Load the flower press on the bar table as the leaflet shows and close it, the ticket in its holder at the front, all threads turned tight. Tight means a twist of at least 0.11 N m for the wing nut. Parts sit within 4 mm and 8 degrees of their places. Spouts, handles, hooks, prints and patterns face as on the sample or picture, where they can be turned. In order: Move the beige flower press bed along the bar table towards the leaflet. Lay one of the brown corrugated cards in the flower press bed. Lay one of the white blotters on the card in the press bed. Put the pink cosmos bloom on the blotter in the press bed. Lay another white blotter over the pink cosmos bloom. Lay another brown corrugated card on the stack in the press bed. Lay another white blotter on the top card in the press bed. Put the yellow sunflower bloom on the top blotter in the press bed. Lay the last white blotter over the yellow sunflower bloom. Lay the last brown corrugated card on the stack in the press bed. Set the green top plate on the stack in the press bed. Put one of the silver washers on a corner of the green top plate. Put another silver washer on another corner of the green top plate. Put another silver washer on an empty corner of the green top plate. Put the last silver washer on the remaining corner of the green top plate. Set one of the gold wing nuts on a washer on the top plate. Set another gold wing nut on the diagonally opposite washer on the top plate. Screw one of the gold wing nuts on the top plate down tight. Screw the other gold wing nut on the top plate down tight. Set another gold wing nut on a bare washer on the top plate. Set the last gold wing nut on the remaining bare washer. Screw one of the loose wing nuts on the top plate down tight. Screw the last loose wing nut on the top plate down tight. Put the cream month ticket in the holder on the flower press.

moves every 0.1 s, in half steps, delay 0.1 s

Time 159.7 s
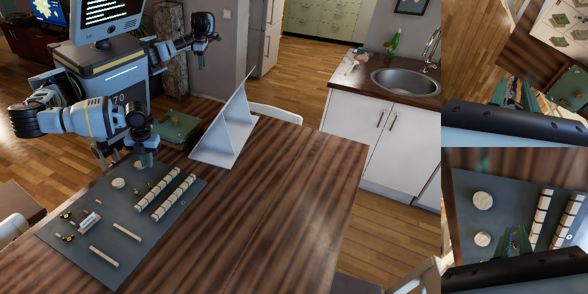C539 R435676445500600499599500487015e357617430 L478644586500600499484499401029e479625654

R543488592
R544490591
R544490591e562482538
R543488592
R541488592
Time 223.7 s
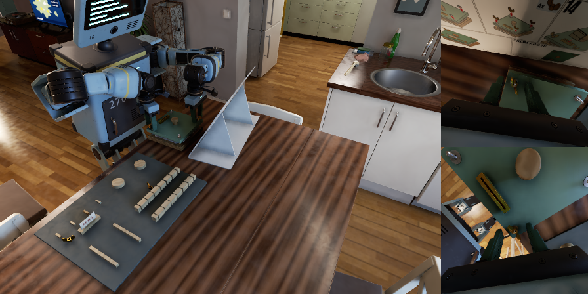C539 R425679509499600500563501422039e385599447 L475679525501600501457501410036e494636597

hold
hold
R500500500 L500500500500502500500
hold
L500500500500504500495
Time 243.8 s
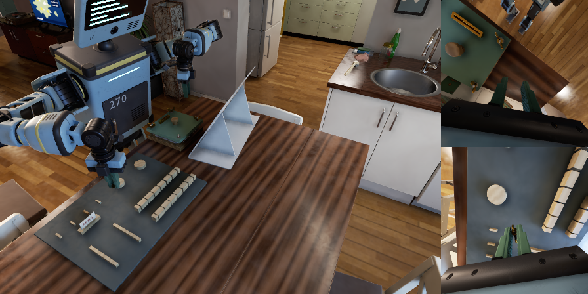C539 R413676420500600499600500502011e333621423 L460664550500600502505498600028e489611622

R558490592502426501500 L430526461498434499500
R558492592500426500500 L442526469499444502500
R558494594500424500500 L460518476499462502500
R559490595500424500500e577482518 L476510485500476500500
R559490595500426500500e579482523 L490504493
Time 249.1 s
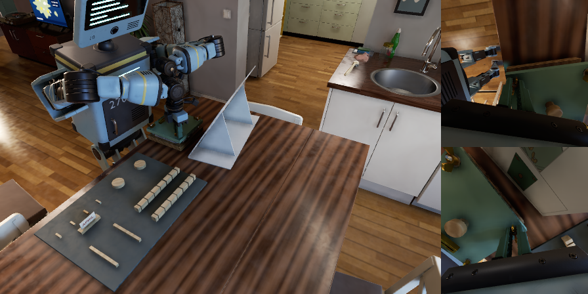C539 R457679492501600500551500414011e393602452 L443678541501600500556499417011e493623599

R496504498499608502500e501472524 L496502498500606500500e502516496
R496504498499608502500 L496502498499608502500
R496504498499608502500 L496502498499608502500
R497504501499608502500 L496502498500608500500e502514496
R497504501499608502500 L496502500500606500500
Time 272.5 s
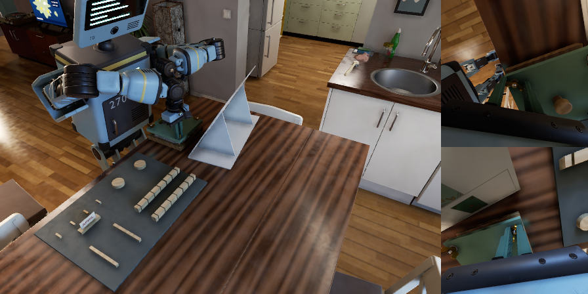C539 R456679491501600500434500424010e392599454 L443679541501600500537500407033e493626599

R498500499499604502500 L498500499500600500500
R498500499499602502500 L498500499500600500500e503510499
R498500499499602502500 L498500499500600500500
R498502499499604502500 L498500499500600500500
R498502499499600502500e502472536 L498500499500600500500
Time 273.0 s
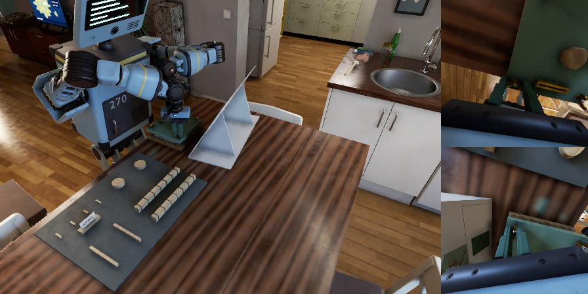C539 R456679491501600500401501513010e392592461 L443679541501600500446501416033e494630598

R498500499499568502500 L498500499500600500500
L498500499499600502500e501510498
L498500499500600500500
L498500499500598500500
L500500500499576502500
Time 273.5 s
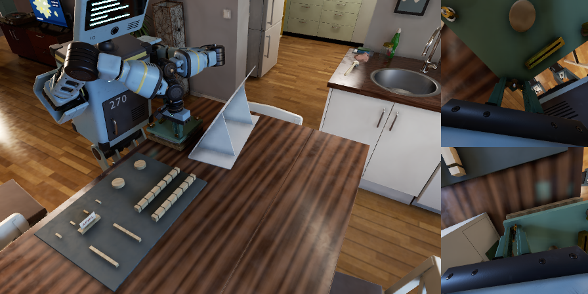C539 R456679491500600499414501551010e393588466 L443679541501600501400501495033e494633597

L500500500499546502500
L500500500500530500500
L500500500500526500500e500496500
L500500500500520500500
R500500500500500500500 L500500500500500500500
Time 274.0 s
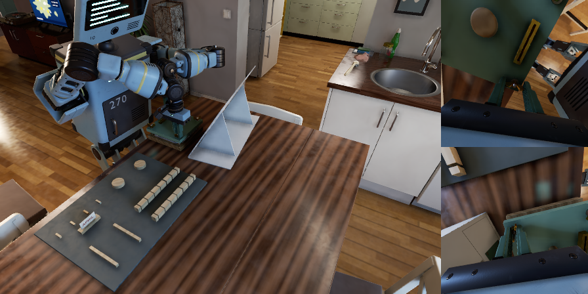C539 R456679491500600499414501550010e393588466 L443679541500600501405500532034e494635597

hold
L500500500500496500500
hold
hold
L500500500500506500500
L500500500500514500500
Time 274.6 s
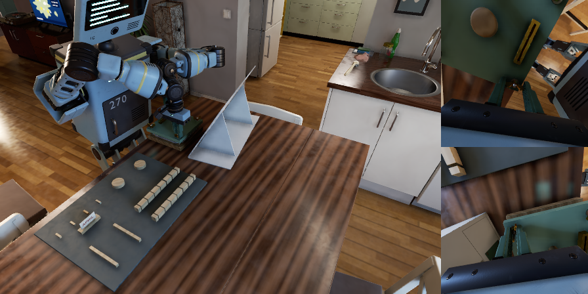C539 R456679491500600499414501550010e393588466 L443679541500600501405500531033e494635597

hold
hold
L500500500500504500500
hold
R500500500500500500514
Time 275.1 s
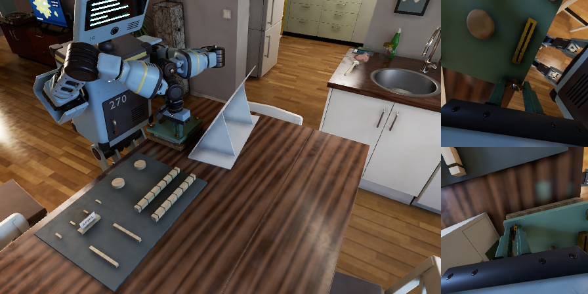C539 R456679491500600499414501550010e393588466 L443679541500600501407500536033e494635597

hold
hold
hold
R500500500500494500522
R500500500500462500500
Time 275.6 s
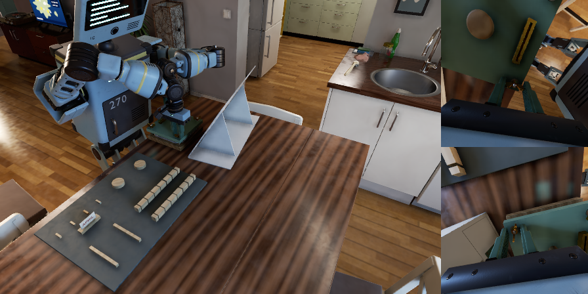C539 R456679491500600499414501550024e393588466 L443679541500600501407500536033e494635597

R500500500500428500500
R500500500500412500500
R500500500500410500500
R500502500500410500500
R500500500500410500500
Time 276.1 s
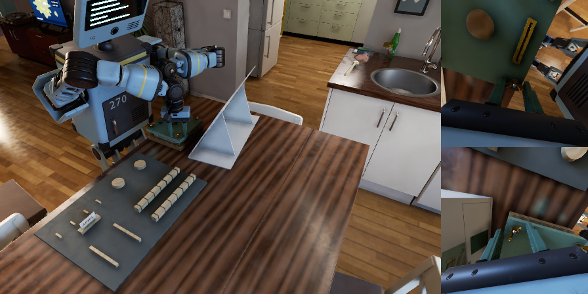C539 R456679492501600499400500490046e393593460 L443679541500600501407500536033e494635597

R500500500500412500500
R500500500500412500500e499520482
R500502500500410500500
R500500500500416500500
R500500500500448500500
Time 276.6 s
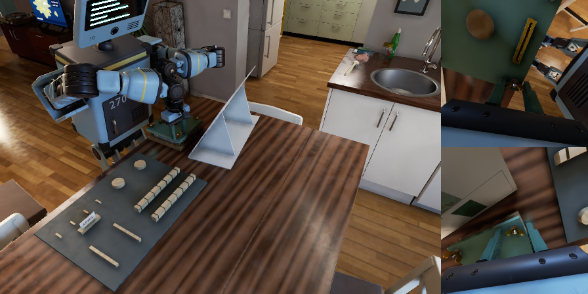C539 R456679492501600499442500418046e393599454 L443679541500600501407500536033e494635597

R500500500
hold
hold
R500500500500500500482
hold
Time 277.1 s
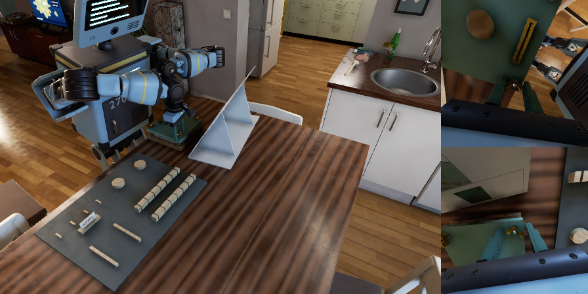C539 R456679491501600499462500407046e393601453 L443679541500600501407500536033e494635597

hold
hold
R500500500500506500500
R500500500500536500500
R500500500500566500500e500480515
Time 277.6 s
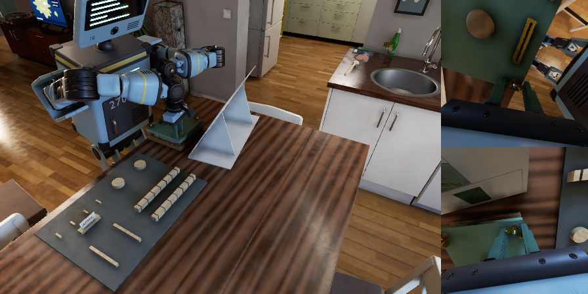C539 R456679491501600499457500410028e393601453 L443679541500600501407500536033e494635597

R500500500500580500500
R502500501500584500500
R500500500500584500500
R500500500500580500500
R500500500500562500500
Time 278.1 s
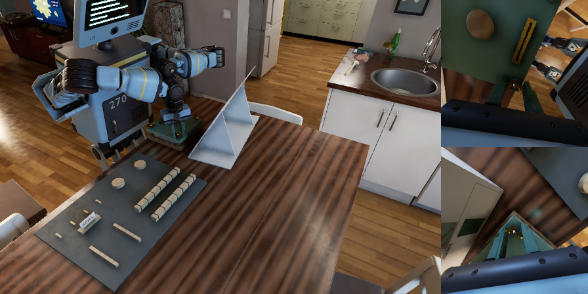C539 R456679491501600499407500464029e393596457 L443679541500600501407500536033e494635597

R501500498500542500500
R501500498500534500500
R501500498500494500500 L500500500500500500500
hold
hold
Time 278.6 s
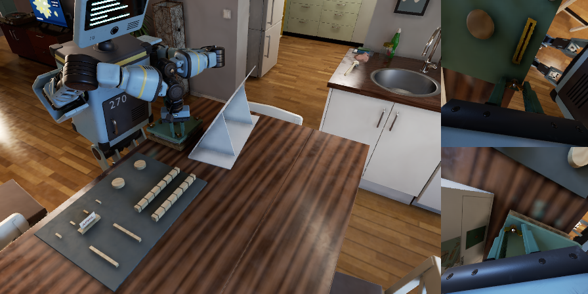C539 R456679492500600500401500484029e392594459 L443679541500600501407500536033e494635597

hold
hold
R502500496498506499500
R502500496498512499500
R502500496500510500500
hold
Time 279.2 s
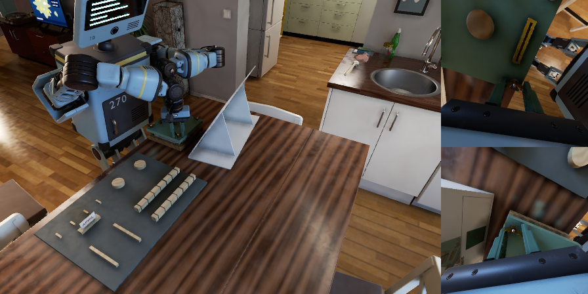C539 R456679492500600500401500488029e392593459 L443679541500600501407500536033e494635597

hold
R500500500500500500500
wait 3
R501500498500500500510 L500500500500500500510
hold
hold
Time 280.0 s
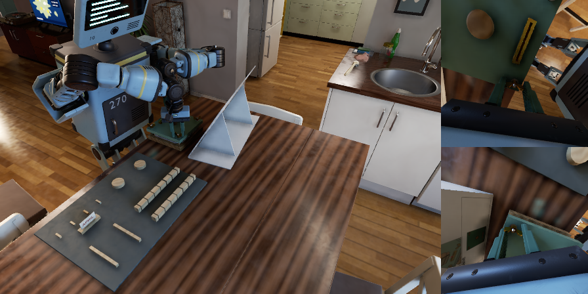C539 R456679492500600500401500490030e392593459 L443679541500600501407500536035e494635597

hold
R500496500 L500496500
R501482498498500499500 L500484500
R500464496 L504466502
R494444489 L512446507500496500500
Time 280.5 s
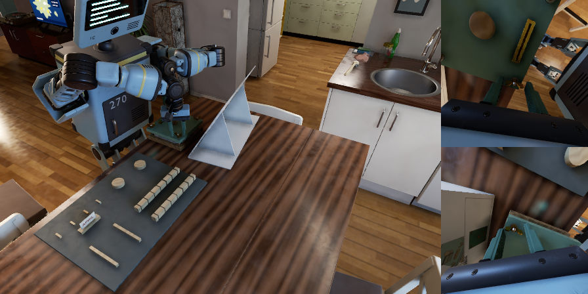C539 R456676492501600500401501490039e392593459 L443677541500600501407500536043e494634597

R485440474500490500500 L523442512500482500500
R474458454500466500500 L530452515500456500500
R460484435499446502496 L538466518500434500497
R452502419500436500500 L546474524500428500500e498478556
R447512410500434500500 L550478526501428498500e497480562
